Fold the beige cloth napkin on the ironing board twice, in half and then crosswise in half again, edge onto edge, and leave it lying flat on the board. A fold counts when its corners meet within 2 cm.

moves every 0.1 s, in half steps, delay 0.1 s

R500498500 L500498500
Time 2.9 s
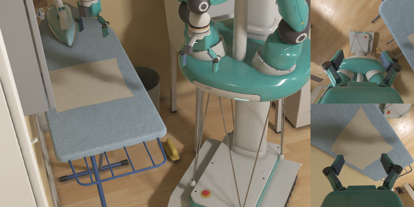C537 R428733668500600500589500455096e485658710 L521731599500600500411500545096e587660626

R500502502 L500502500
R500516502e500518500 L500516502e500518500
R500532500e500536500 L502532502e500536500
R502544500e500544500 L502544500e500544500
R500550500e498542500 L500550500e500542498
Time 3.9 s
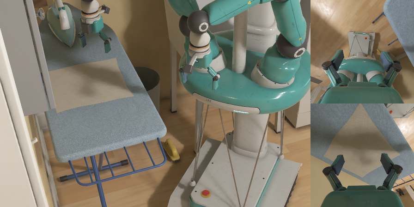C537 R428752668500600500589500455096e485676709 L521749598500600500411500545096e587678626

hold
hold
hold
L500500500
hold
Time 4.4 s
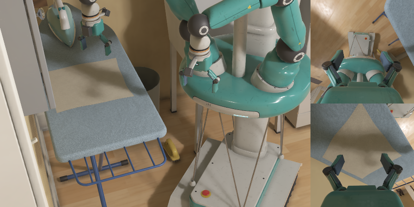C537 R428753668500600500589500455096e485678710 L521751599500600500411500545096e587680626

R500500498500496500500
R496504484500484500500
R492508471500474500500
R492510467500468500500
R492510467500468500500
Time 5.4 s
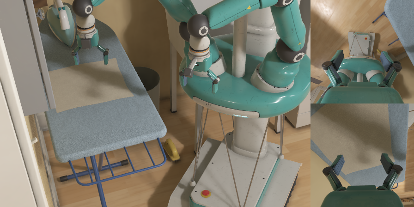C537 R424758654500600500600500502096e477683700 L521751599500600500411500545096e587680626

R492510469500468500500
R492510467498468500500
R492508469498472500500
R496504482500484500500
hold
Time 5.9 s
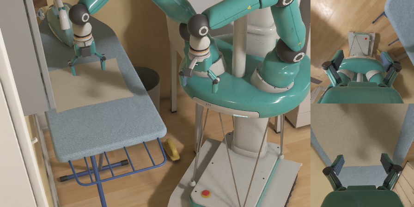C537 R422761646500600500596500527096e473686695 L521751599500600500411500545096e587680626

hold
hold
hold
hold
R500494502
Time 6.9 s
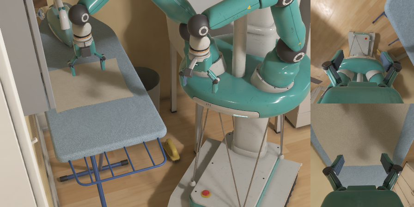C537 R423762646500600500596500527096e473686694 L521751599500600500411500545096e587680626

R502558504
R502548502
R502538500
R500530502
R500522502
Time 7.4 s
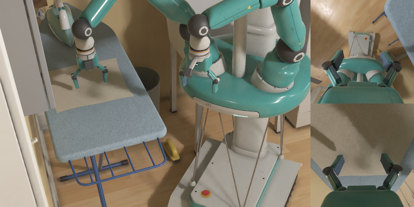C537 R423776646500600500596500528096e470689693 L521751599500600500411500545096e587680626

R502516502
R502508500
hold
hold
hold
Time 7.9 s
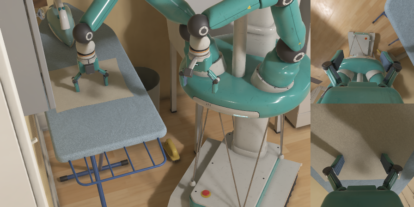C537 R423778646500600500596500528096e469689692 L521751599500600500411500545096e587680626

R500498500
R502500498
R512502484
R524502467
R531502458500498500500
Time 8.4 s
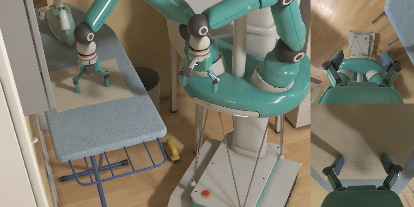C537 R425779643500600500596500528096e469689691 L521751599500600500411500545096e587680626

R533502458
R531502458
R531502458
R531504458
R531504456500498500500
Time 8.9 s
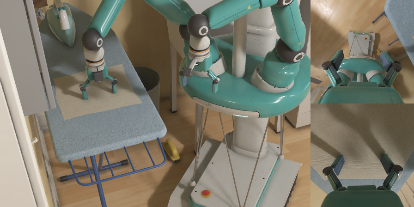C537 R433779633499600500596500529096e471689686 L521751599500600500411500545096e587680626

R533504456
R533504458
R531504458
R531504456498498498500
R533504456
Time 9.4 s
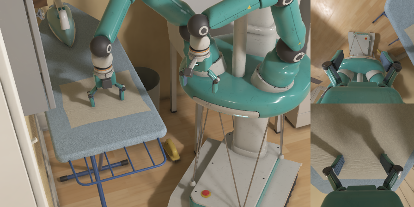C537 R441779620499600500595501530096e473691678 L521751599500600500411500545096e587680626

R533504458
R533504458
R533504458
R531504458
R533504456500498498500
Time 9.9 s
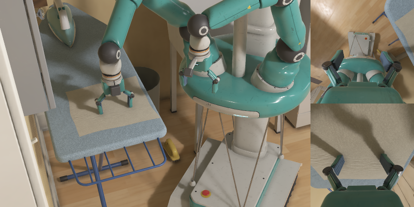C537 R449779609499600500595501530096e475692671 L521751599500600500411500545096e587680626

R533504456
R533504458
R533506458
R533506456500498500500
R533504456
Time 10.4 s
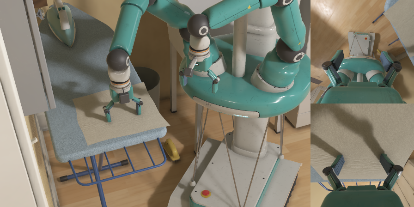C537 R457779598499600500595502531096e478695662 L521751599500600500411500545096e587680626

R529504460500498498500
R519504475
hold
R504504498
hold
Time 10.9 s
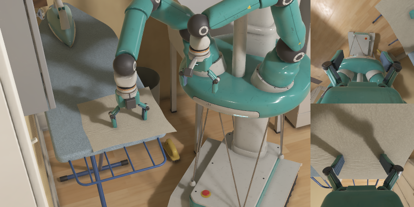C537 R461779592499600499595501531096e480697658 L521751599500600500411500545096e587680626

hold
hold
R507504495
R511504491500502498500
R515504490
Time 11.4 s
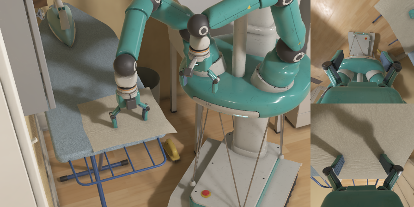C537 R462779591499600499595501531096e480697658 L521751599500600500411500545096e587680626

R513506490
R509506493
hold
R504504500502500498500
hold
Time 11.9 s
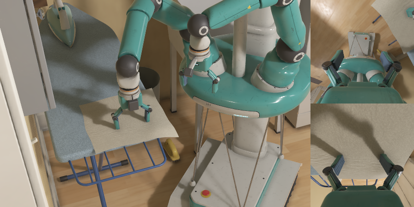C537 R463779590499600499595501530096e481698657 L521751599500600500411500545096e587680626

hold
hold
hold
hold
R504476500500496502500 L488512503501498510460
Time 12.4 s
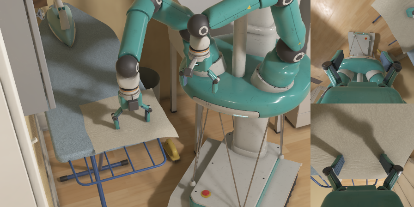C537 R463779590499600500595501530096e481698656 L521751599500600500411500545096e587680626

R502448500500490504500 L477524507502494518460
R498446498505482507500 L475528511503492522460
R498464498511476511500 L475526511501492522500
R495476495514472512500 L475524509501492522463
R495480491514472514500 L475522507503492522500
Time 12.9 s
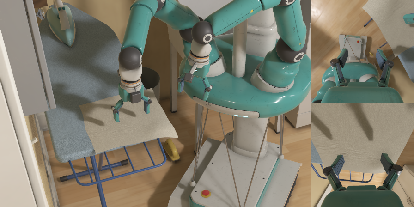C537 R463769589490599505588506547096e485697655 L514758601481598501410482539063e589680626

R493482489516472514500 L475522507503490522500
R492484487516472512500 L477520507503490522500
R492486485516472512500 L479518507502490520500
R490486485516474514500 L478516505502488520500
R490486483516474514500 L478516503500486520500
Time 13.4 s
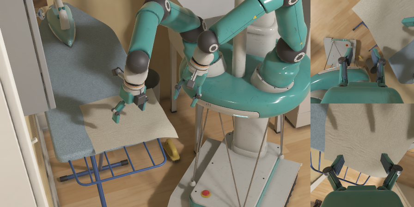C537 R461765585476596515572507569096e489702646 L508765602463593501411464530052e591680625

R490488481516472514500 L480516502500486520500
R490492481516472514500 L482514502502488520500
R490492481516472512500 L484512500502486520500
R489492479518472512500 L486512498500486520500
R489494479518474514500 L487510496500486520500
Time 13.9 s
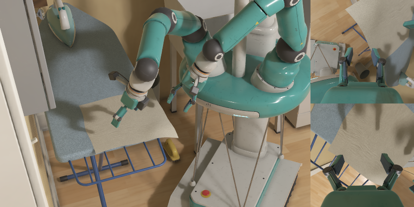C537 R458763580460589521550502586096e494711638 L503769602446584495417448518052e591680624

R490496481518474514500 L489510493500484518500
R490496483518472512500 L489508491500484518500
R490496483518472512500 L491508491500484518500
R490498483518472514500 L493506489500482518500
R492500481520472512500 L495506489500482518500
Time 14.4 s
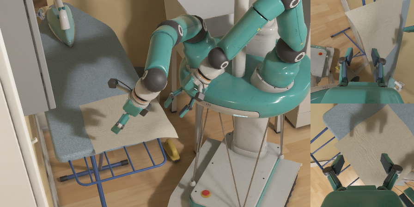C537 R455762574443579524527491596096e499718632 L500772599434574486425434505052e590681622

R492500481520474512500 L497506488498482516500
R492502483518474512500 L500506484498482516500
R490502483518472512500 L502506482498482516500
R490504481520472512500 L504504483498482514500
R492506481519472510500 L506504481498482514500
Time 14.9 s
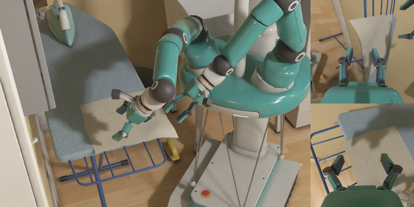C537 R452764569430568521504474597096e502724628 L500774595427563473436423494052e588683620

R492508481519472510500 L507504479496482515500
R490508481519472510500 L510504481496482515500
R490510481521472509500 L511502478496480515500
R489510479521474509500 L513502478496480515500
R491512479519474508500 L517502478494480513500
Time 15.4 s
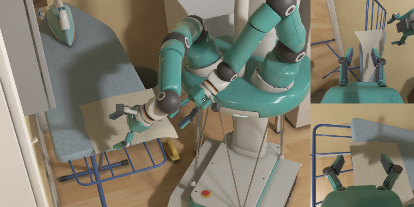C537 R449767564420558514482455587096e503727627 L502776589425551458449415487052e585686617

R492512481519474506500 L517502478493482511500
R495506491513484504500 L511500489495490507500
hold
hold
hold
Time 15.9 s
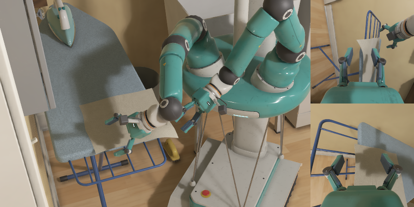C537 R448769561416554509474446580096e503728627 L505776585426545450455412486052e584687615

hold
hold
L500496502
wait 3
R498514500498500500466 L481502496
R496530502 L465508492
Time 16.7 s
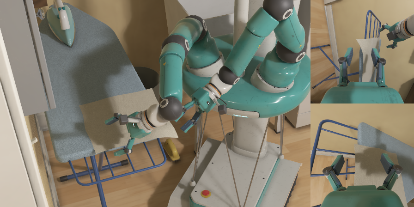C537 R448769561416554509474447580096e503728627 L504776585426546450455412486052e583688615

R493532505 L463510493
R491522511500498500500 L469504494
R494512517 L477498495500498502500
R493506523 L484498498
R493500523 L492492499
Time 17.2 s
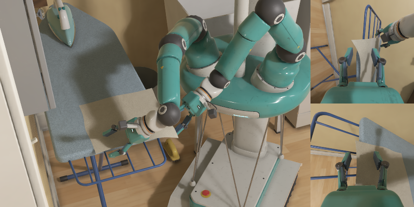C537 R446776563416554508473447580062e499725629 L496778583426545450456412485052e576691615

R495494521 L496484500
R498482514 L500472502
R499474508 L500464502
R500470504 L498464500
R500472504 L498468498
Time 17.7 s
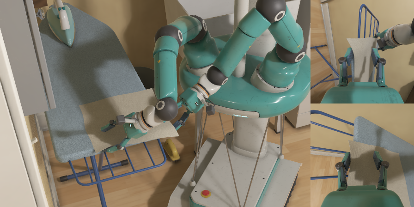C537 R445774567416554508473447580062e498721631 L495774583426545450456411485052e579688617

R500480502 L498480500
R500492502
hold
hold
hold
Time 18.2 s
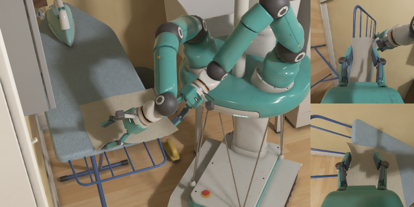C537 R445770567416554508473447580062e498719632 L494770583426545450456412485052e581686619

R502498498500502500460 L502498502500502500460
R503498496500502500460 L502500502500502498460
R507498493500500500460 L502502500500500498460
R507496491500500500460 L500504502500500500460
R507496491500500500460 L502504502500500500460
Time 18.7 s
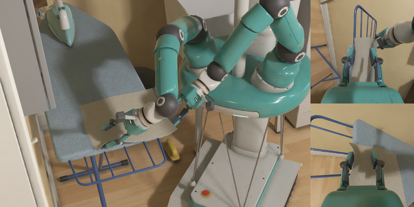C537 R446770566417554509474447581034e499721631 L494770583426546450455412485029e581687618

R507498491500500500466 L502504502
L502500502
R502496498
hold
hold
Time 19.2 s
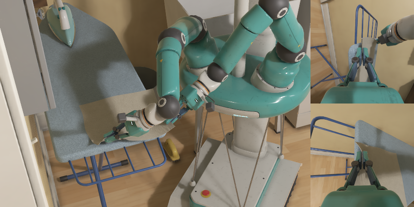C537 R447770564417555509474447581002e500723629 L495771583426546450455412485002e581687618

hold
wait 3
R500480504494500497500 L500486502484502504500
R499464506485500496500 L500474504468506506500
R499458510483500496500 L501472510462508505500
R497462510485500496500 L499474510462506503500
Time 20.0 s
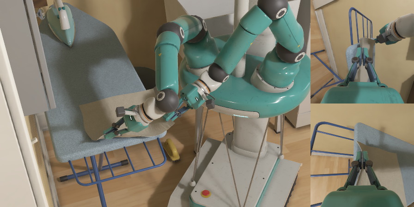C537 R446766565418557505473453584002e499718632 L495768584424536446457410500002e580687618

R493464511485500494500 L499476510462508503500
R492466515485500494500 L500478514462510503500
R492468519485500494500 L500478516462510501500
R492470519485500496500 L498478518464510500500
R491472521485500496500 L496480519464510500500
